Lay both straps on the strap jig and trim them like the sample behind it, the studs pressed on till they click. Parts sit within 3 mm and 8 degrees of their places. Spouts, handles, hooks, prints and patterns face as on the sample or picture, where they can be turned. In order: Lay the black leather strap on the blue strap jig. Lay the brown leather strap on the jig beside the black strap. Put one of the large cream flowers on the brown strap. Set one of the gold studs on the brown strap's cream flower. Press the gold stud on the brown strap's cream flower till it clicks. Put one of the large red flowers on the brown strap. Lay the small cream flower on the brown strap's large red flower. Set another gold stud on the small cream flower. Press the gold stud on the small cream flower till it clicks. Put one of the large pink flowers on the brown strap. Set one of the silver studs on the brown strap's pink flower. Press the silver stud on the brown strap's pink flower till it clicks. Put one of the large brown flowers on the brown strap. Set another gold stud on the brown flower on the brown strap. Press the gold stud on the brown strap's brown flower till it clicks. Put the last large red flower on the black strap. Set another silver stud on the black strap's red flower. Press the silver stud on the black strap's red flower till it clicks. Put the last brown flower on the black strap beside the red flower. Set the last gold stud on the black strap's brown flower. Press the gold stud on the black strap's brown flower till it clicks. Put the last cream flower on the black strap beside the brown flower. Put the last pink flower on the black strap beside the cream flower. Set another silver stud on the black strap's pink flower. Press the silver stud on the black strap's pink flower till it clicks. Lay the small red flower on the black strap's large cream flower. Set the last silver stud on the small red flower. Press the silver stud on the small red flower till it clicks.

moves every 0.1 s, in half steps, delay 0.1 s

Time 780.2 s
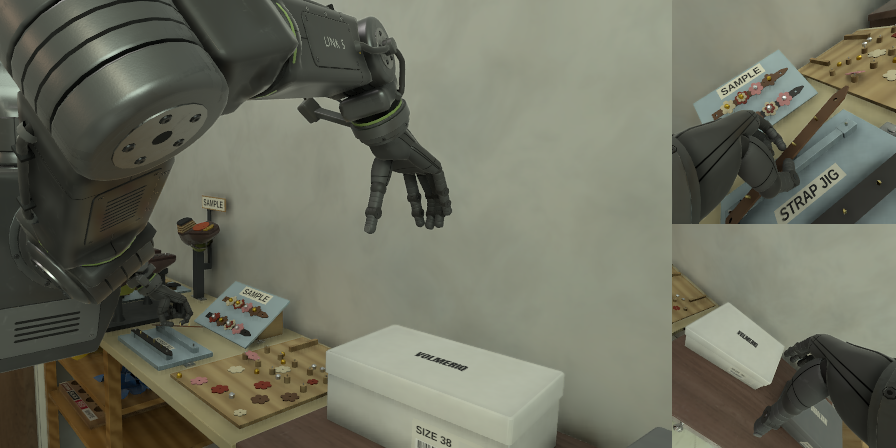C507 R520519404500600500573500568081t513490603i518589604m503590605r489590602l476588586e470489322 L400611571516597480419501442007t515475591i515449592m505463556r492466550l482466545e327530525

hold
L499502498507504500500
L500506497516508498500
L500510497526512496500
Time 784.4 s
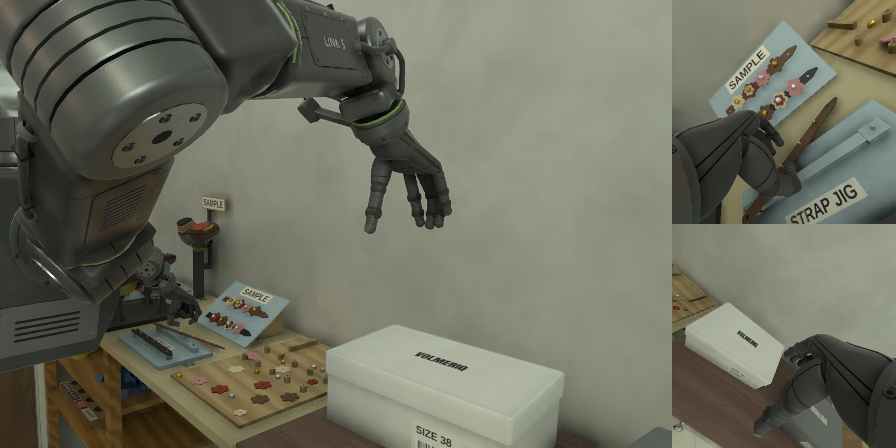C507 R520519404500600500573500568081t513490603i518589604m503590605r489590602l476588586e470489322 L403612575495600495432493427015t514480591i514442592m505463562r492466555l482467550e333529528

L511500512486464525500
L511500512486466525500
L511500512488466524500
L510500510488470521500
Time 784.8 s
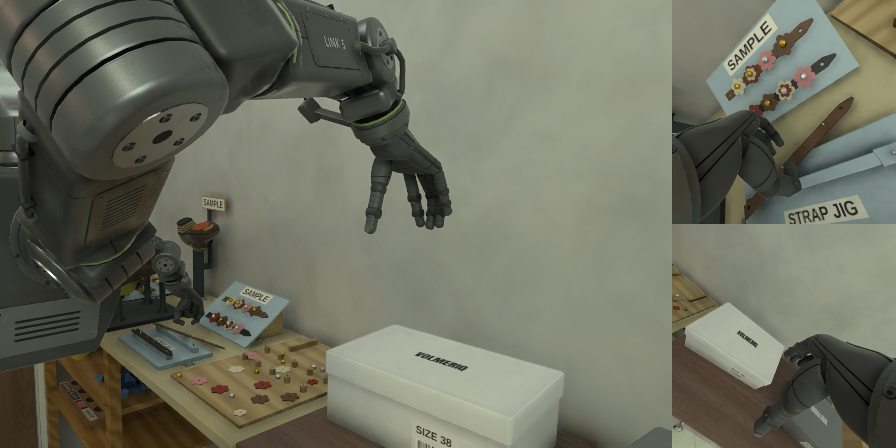C507 R520519404500600500573500568081t513490603i518589604m503590605r489590602l476588586e470489322 L405612577483597485450478416015t514480591i514442592m505463562r492466555l482467550e342529532

L509500509491476519500
L505500504494484512500
hold
L500498500
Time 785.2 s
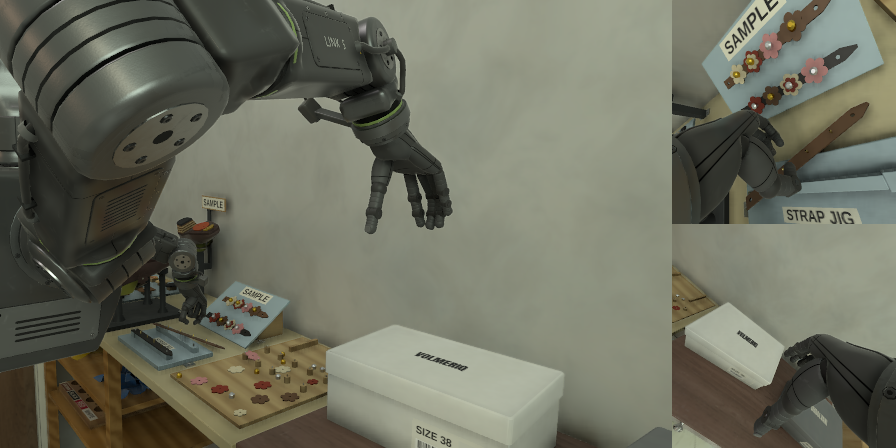C507 R520519404500600500573500568081t513490603i518589604m503590605r489590602l476588586e470489322 L406612578476594476466469411015t514480591i514442592m505463562r492466555l482467550e350529534

hold
hold
hold
L498510497
L494522495
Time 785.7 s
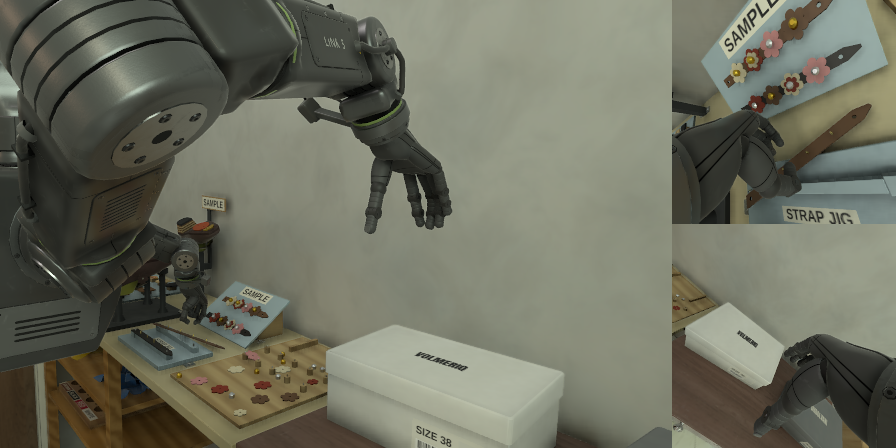C507 R520519404500600500573500568081t513490603i518589604m503590605r489590602l476588586e470489322 L407612578475594475468468411015t514480591i514442592m505463562r492466555l482467550e351530534

L490534493
L489538491
L489534491
L491524491
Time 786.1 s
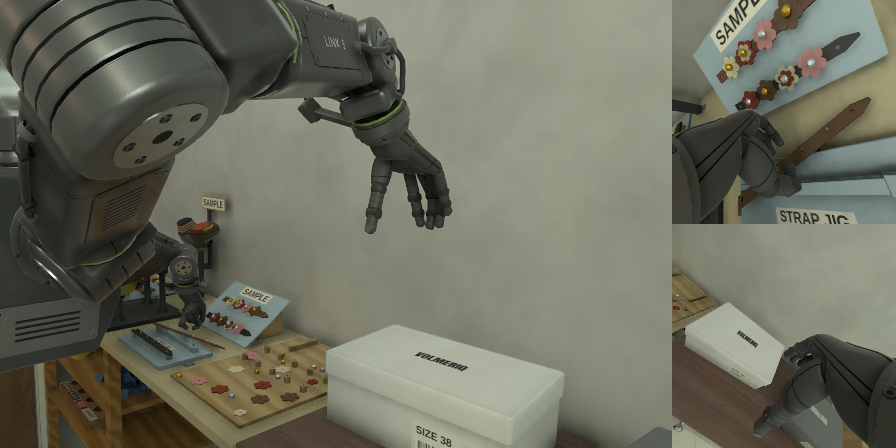C507 R520519404500600500573500568081t513490603i518589604m503590605r489590602l476588586e470489322 L405617578475594475468468411015t514480591i514442592m505463562r492466555l482467550e351531534

hold
L496506495
hold
L499500498
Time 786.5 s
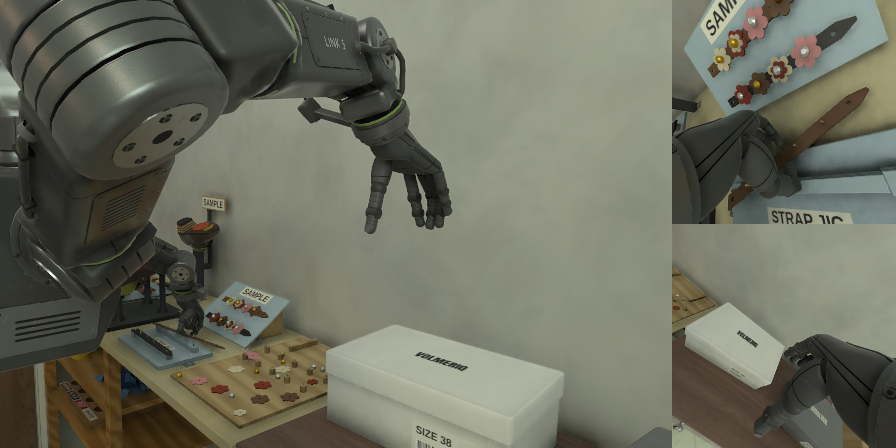C507 R520519404500600500573500568081t513490603i518589604m503590605r489590602l476588586e470489322 L405620577475594475467468411015t514480591i514442592m505463562r492466555l482467550e351532534

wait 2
Lt501495500i501505500
hold
Li500505500
Li501505500
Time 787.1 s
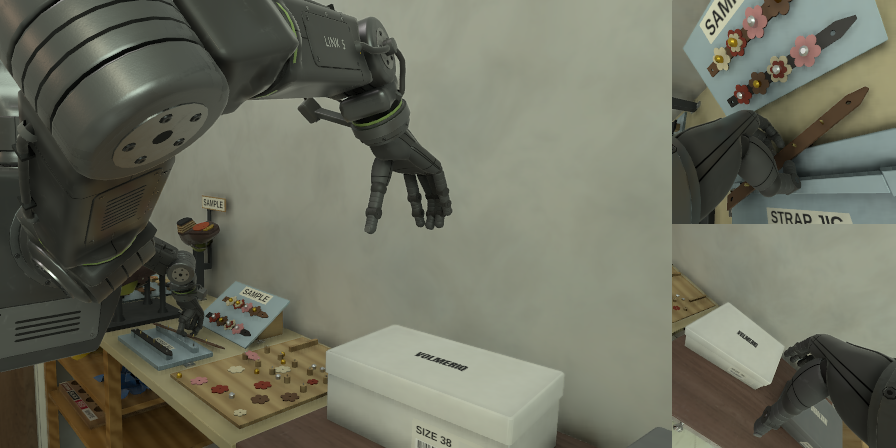C507 R520519404500600500573500568081t513490603i518589604m503590605r489590602l476588586e470489322 L405620577475594475467468411010t515476591i515445592m505463562r492466555l482467550e351533534

Li501505500
Lt499502499i500501499
Lt499499498i500502498m500500498r500500498l500500498
Lt500498498m500500497
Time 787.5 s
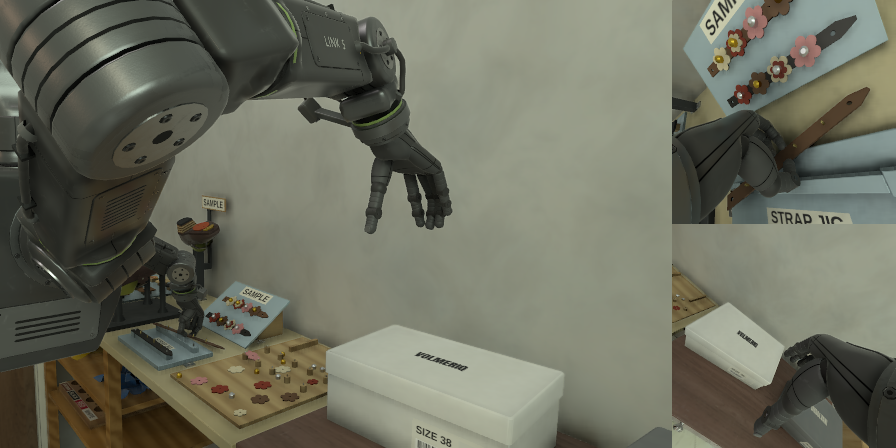C507 R520519404500600500573500568081t513490603i518589604m503590605r489590602l476588586e470489322 L405620577475594475467468411008t515476591i515448592m505463562r492466555l482467550e351533534

Lt500496499i500503499r500500497l501500498
Lm500500497l501500498
L499496498500502500500m500500497r500500498
L499488498502504499500t501497499i501503499r500500498l500500498
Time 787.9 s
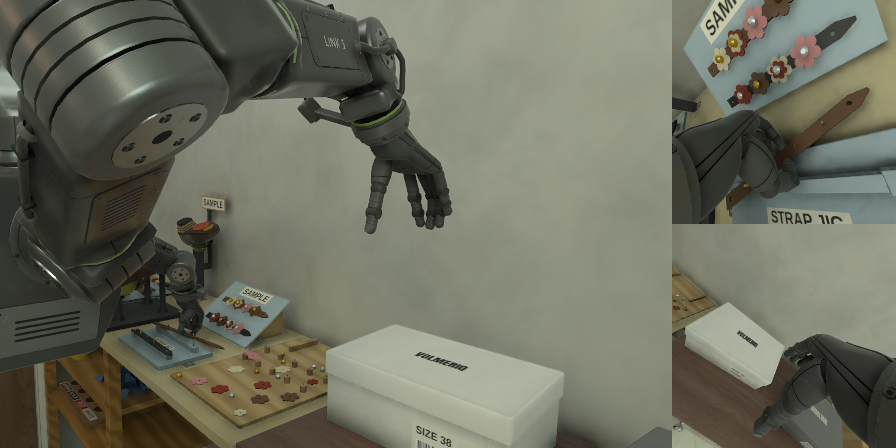C507 R520519404500600500573500568081t513490603i518589604m503590605r489590602l476588586e470489322 L405620577475594476467468411007t514475590i515449591m505463558r492466552l482467548e351533534

L499480498504508495500m500500498
L498472497506516488500t501496499r500499498
L496468495510524483500
L492468493512530479500
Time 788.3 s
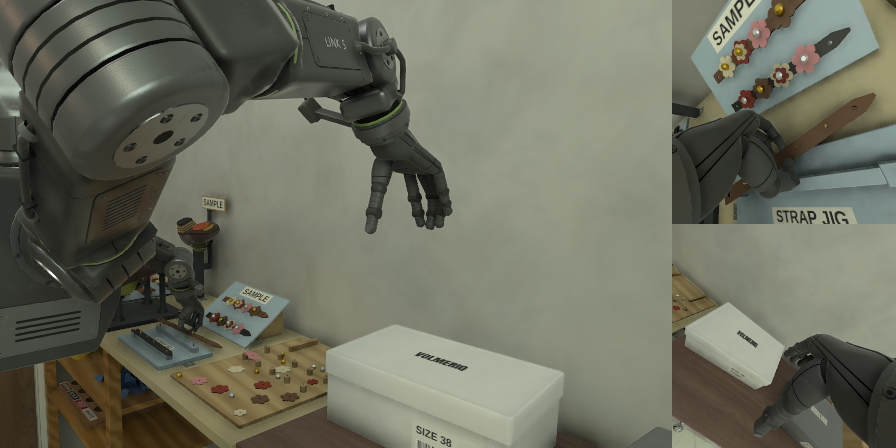C507 R520519404500600500573500568081t513490603i518589604m503590605r489590602l476588586e470489322 L405617577477595479461471412006t515475591i516450591m506463556r492466550l482467546e349532534

L489470488513534478500l500499499
L485474483513536478500
L482480479513536478500
L480484473512534476500
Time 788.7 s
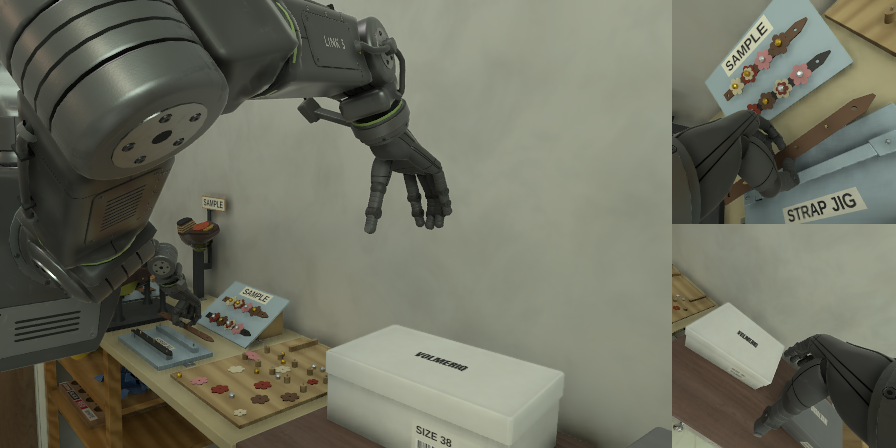C507 R520519404500600500573500568081t513490603i518589604m503590605r489590602l476588586e470489322 L403613575486598490443483420006t515475591i516450591m506463556r492465550l482466545e339530531

L479488471512532479500
L481490474510526480500
L484494482508520487500
hold
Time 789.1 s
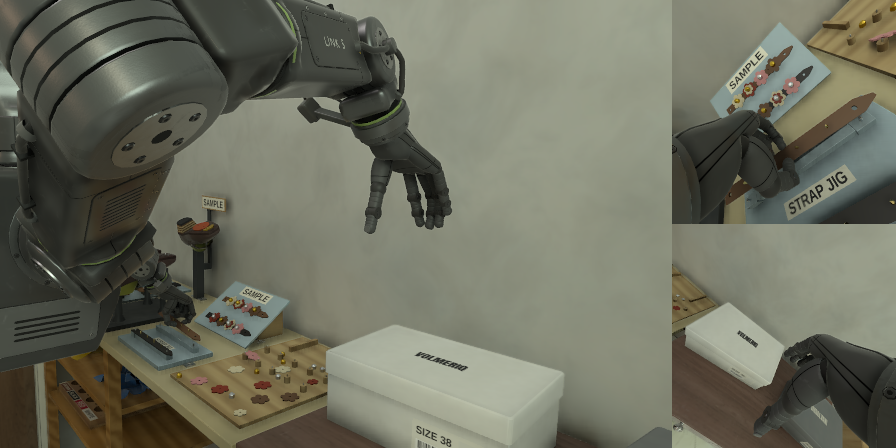C507 R520519404500600500573500568081t513490603i518589604m503590605r489590602l476588586e470489322 L401611572496600498429496430006t515475591i516450591m506463556r492465550l482466545e329529526

hold
hold
L499498498499500498500
hold
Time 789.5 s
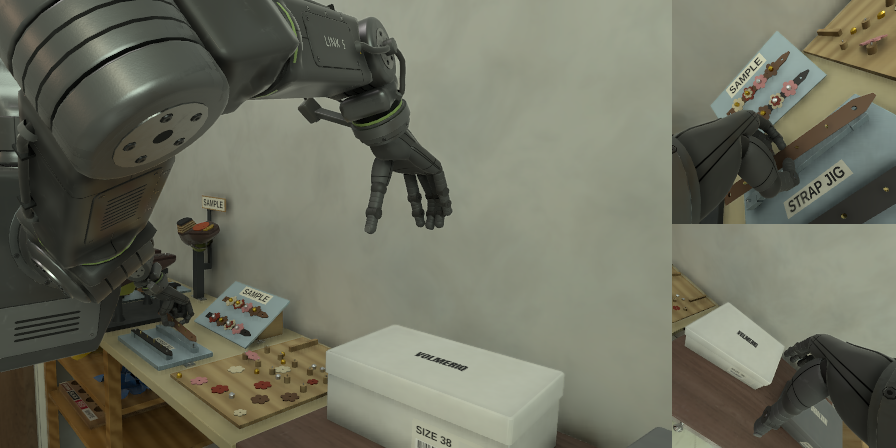C507 R520519404500600500573500568081t513490603i518589604m503590605r489590602l476588586e470489322 L400611571498600499426498433006t515475591i516450591m506463556r492465550l482466545e327529525

hold
Lt501496498
L499500498498500501500
L499504498493498508500
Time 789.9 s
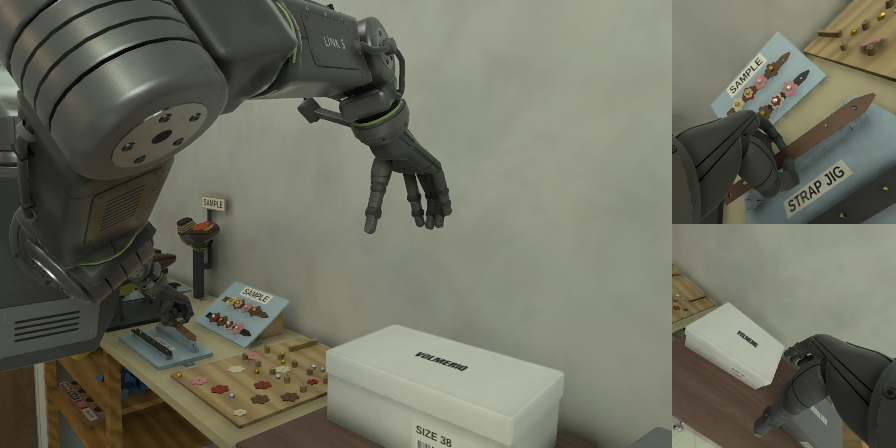C507 R520519404500600500573500568081t513490603i518589604m503590605r489590602l476588586e470489322 L400611571498600499426498433006t515475591i516450591m506463556r492465550l482466545e326529525

L500510500487496512500
L500516500477494519500
L501518502472492523500e549496526
L501518502470492524500
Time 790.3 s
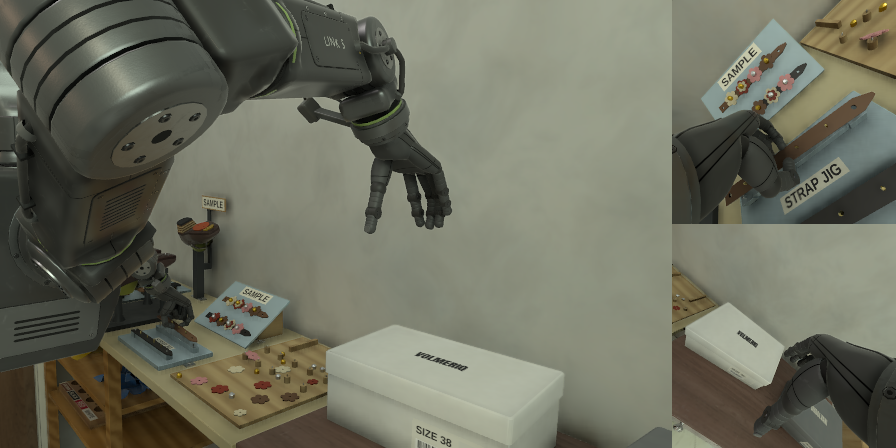C507 R520519404500600500573500568081t513490603i518589604m503590605r489590602l476588586e470489322 L400613571491599490428487432006t515475591i516450591m506463556r492465550l482466545e329529526

L502514499475492520500
L502508499482496513500
hold
hold
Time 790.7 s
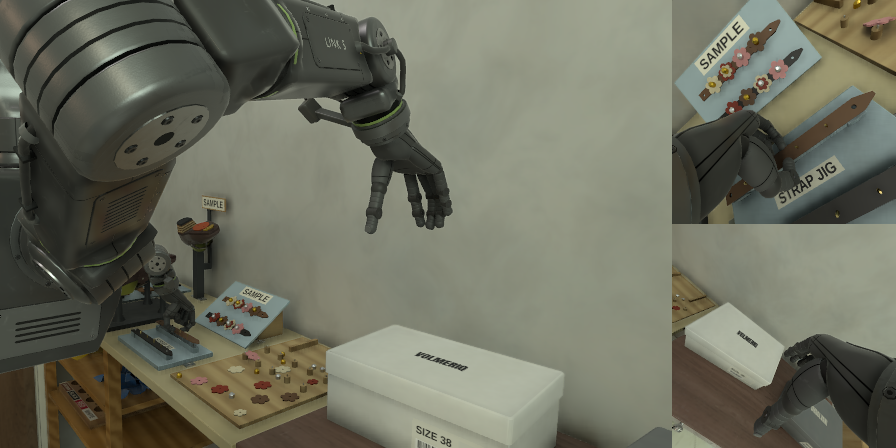C507 R520519404500600500573500568081t513490603i518589604m503590605r489590602l476588586e470489322 L400615571482596478433472432006t515475591i516450591m506463556r492465550l482466545e337529530

hold
hold
L499498498
L499500498501500502500
L499504498502500503500
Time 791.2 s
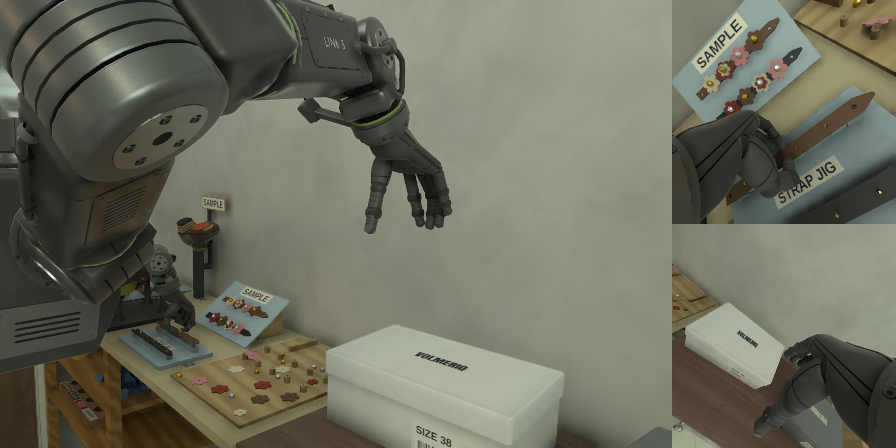C507 R520519404500600500573500568081t513490603i518589604m503590605r489590602l476588586e470489322 L400615571481595476433470432006t515475591i516450591m506463556r492465550l482466545e338529530

L497506500502500506500
L497508500
L499510498
L499510498
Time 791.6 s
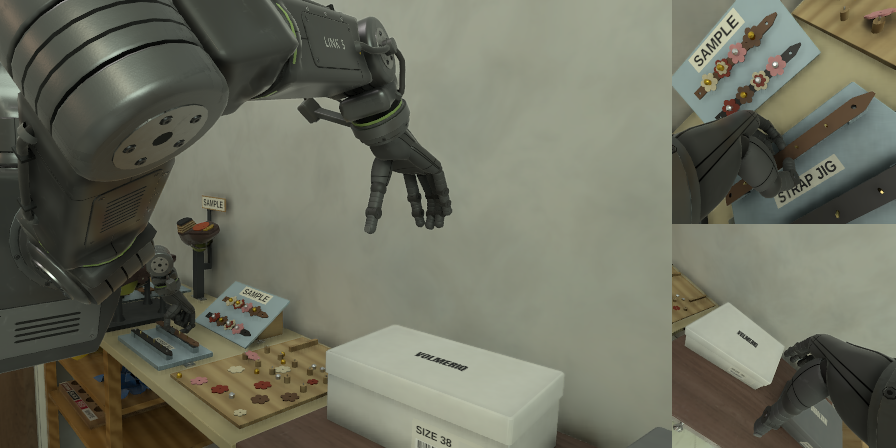C507 R520519404500600500573500568081t513490603i518589604m503590605r489590602l476588586e470489322 L400616571479595477434469432006t515475591i516450591m506463556r492465550l482466545e338529531

L500508497
hold
hold
L499500498
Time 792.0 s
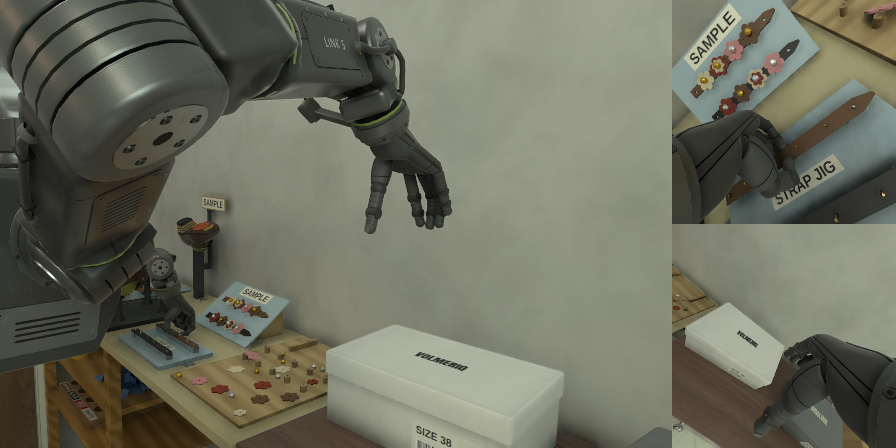C507 R520519404500600500573500568081t513490603i518589604m503590605r489590602l476588586e470489322 L400618571479595477434468432006t515475591i516450591m506463556r492465550l482466545e339530531

hold
hold
L499498498t501498499i500501500
Lt500499500i500500501
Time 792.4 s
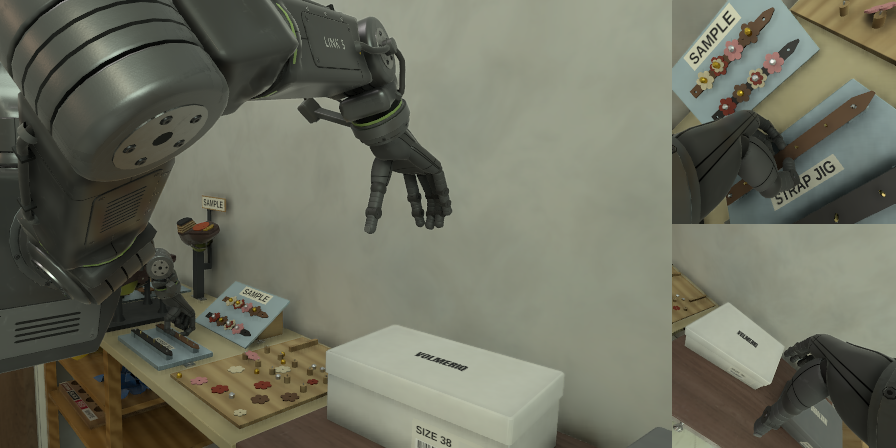C507 R520519404500600500573500568081t513490603i518589604m503590605r489590602l476588586e470489322 L400618571479595477434468432006t515475591i516450591m506463556r492465550l482466545e339530531

Lt500501500i500499500
Lt500502500i500498500
Lt500503500i500497499
Lt500504500i500497500
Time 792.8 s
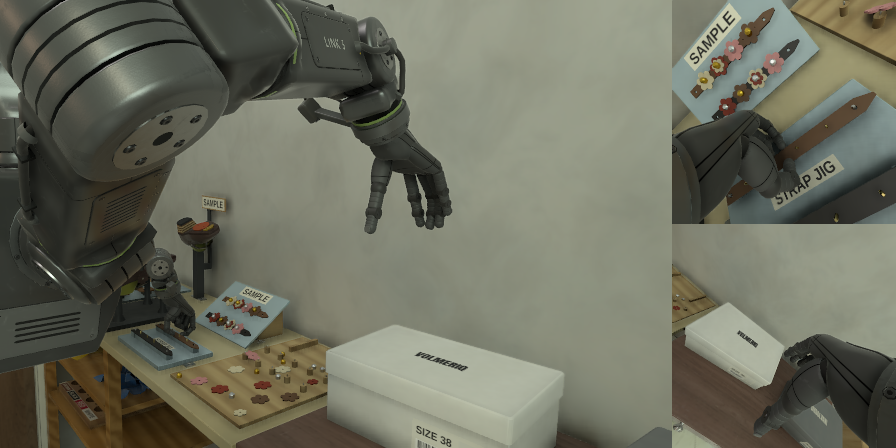C507 R520519404500600500573500568081t513490603i518589604m503590605r489590602l476588586e470489322 L400618571479595477434468432008t515476591i516448591m506463556r492465550l482466545e339530531

Lt499508501i499491500m500500503r500500502l500500501
Lt498512500i498486500m500500505r500502503l500500502
Lt497509500l500500503
Lt498505499i498493500m500500503r500501503
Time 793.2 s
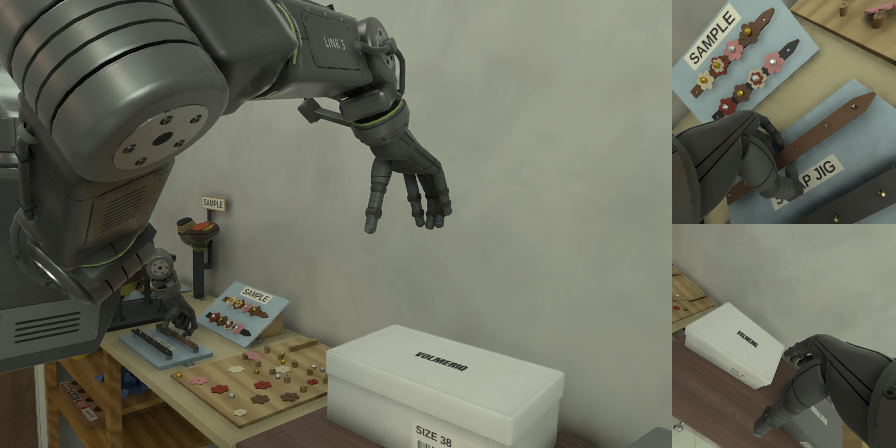C507 R520519404500600500573500568081t513490603i518589604m503590605r489590602l476588586e470489322 L400618571479595477434468432023t514486592i514437591m506463559r492466552l482466546e339530531

Lm500500502
Ll500500501
L499488498r500499502l500501502
L499472498
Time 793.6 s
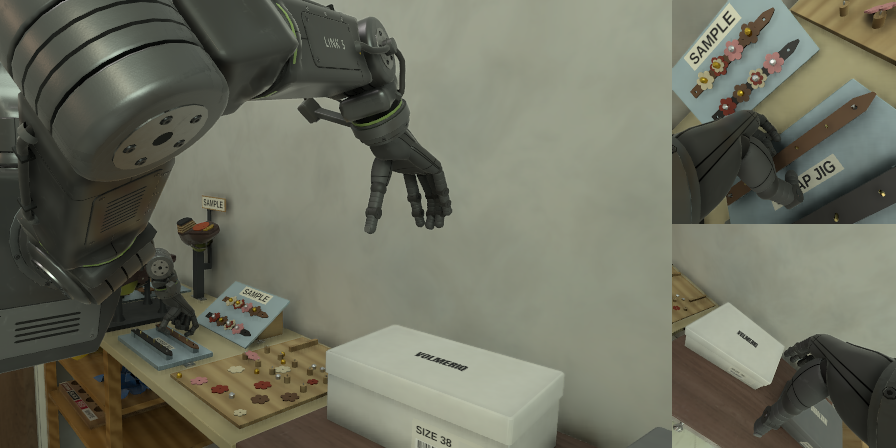C507 R520519404500600500573500568081t513490603i518589604m503590605r489590602l476588586e470489322 L400618571479595477434468432028t513488591i513433591m505463562r492467554l482466548e339530531

L509452489500504497500
L527436473504510495500
L551440451506516491500
L575458430508524487500
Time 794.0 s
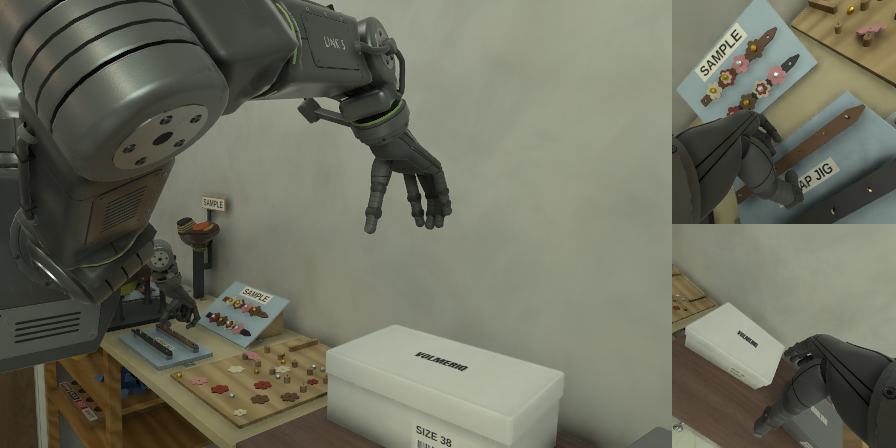C507 R520519404500600500573500568081t513490603i518589604m503590605r489590602l476588586e470489322 L401612569479595478432470433028t513488591i513433591m505463562r492466556l482467550e337528530

L592480416509528486500
L602492408508532484500e535498514
L604496404510532483500e543502515
L604498404510534483500e552504517
